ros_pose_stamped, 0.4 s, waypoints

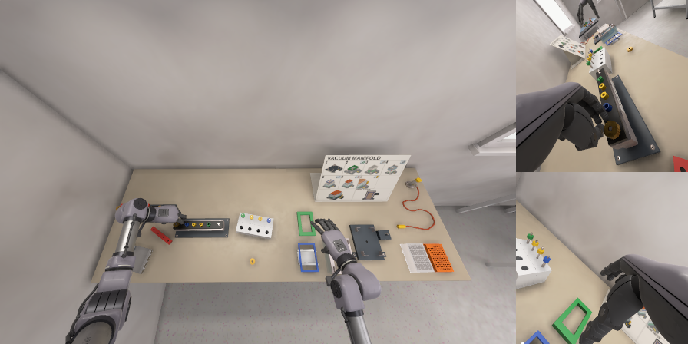R 327 -256 209, 33 9 -94, 91 25 34, 96, tips 15 -12 123, 26 105 124, 5 106 125, -16 106 122, -40 102 103. L 409 392 110, 1 -1 -100, -17 99 -1, 3, tips 8 -45 118, 22 -63 125, 5 -64 125, -11 -41 62, -27 -39 56. Base. Head 0 62. Camera 225 0 968, 47 0 -88, 0 -100 0
right_pose: {position: {x: 0.3271, y: -0.2562, z: 0.2093}, orientation: {x: 0.599, y: 0.782, z: 0.138, w: 0.107}}
right_gripper: {position: 0.0960}
right_thumb: {thumb_x: 0.0150, thumb_y: -0.0121, thumb_z: 0.1231}
right_index: {index_x: 0.0259, index_y: 0.1054, index_z: 0.1244}
right_middle: {middle_x: 0.0050, middle_y: 0.1063, middle_z: 0.1253}
right_ring: {ring_x: -0.0161, ring_y: 0.1062, ring_z: 0.1217}
right_little: {little_x: -0.0397, little_y: 0.1020, little_z: 0.1032}
left_pose: {position: {x: 0.4085, y: 0.3924, z: 0.1099}, orientation: {x: -0.086, y: 0.996, z: -0.005, w: 0.007}}
left_gripper: {position: 0.0033}
left_thumb: {thumb_x: 0.0077, thumb_y: -0.0452, thumb_z: 0.1181}
left_index: {index_x: 0.0219, index_y: -0.0630, index_z: 0.1247}
left_middle: {middle_x: 0.0050, middle_y: -0.0641, middle_z: 0.1248}
left_ring: {ring_x: -0.0115, ring_y: -0.0411, ring_z: 0.0618}
left_little: {little_x: -0.0273, little_y: -0.0386, little_z: 0.0562}
base: {forward: 0.0000, left: 0.0000, turn_left: 0.000}
head: {pan: -0.001, tilt: 1.081}

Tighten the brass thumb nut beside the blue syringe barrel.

right_pose: {position: {x: 0.3246, y: -0.2552, z: 0.2082}, orientation: {x: 0.599, y: 0.782, z: 0.138, w: 0.107}}
right_thumb: {thumb_x: 0.0150, thumb_y: -0.0120, thumb_z: 0.1231}
left_pose: {position: {x: 0.4004, y: 0.3974, z: 0.1067}, orientation: {x: -0.089, y: 0.996, z: -0.001, w: 0.001}}
left_gripper: {position: 0.0493}
left_thumb: {thumb_x: 0.0168, thumb_y: -0.0061, thumb_z: 0.1243}
left_index: {index_x: 0.0228, index_y: -0.0722, index_z: 0.1248}
left_middle: {middle_x: 0.0050, middle_y: -0.0713, middle_z: 0.1253}
left_ring: {ring_x: -0.0116, ring_y: -0.0397, ring_z: 0.0659}
left_little: {little_x: -0.0269, little_y: -0.0372, little_z: 0.0591}
base: {forward: 0.0001, left: -0.0001, turn_left: 0.000}
